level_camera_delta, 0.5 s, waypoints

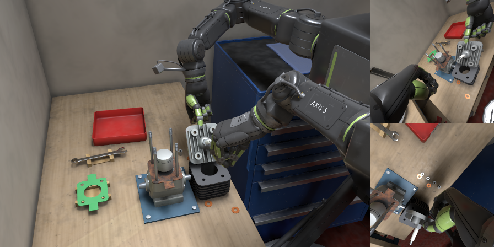R 40 568 786, 24 56 -80, -7 83 56, 7, tips 18 15 125, 19 31 82, 6 44 74, -10 40 66, -22 39 59. L 98 491 557, 0 100 -1, 96 0 -28, 0, tips 15 -44 124, 24 -52 125, 6 -53 125, -10 -41 60, -22 -40 55. Base. Camera 706, 0 57 82, 100 0 0

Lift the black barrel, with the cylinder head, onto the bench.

R510505459494500499505t500496500i500502494m500500500r500500500l500500500 L500500500500500500501t501497499i499502500m500501500r500500500l500500500 B500500500
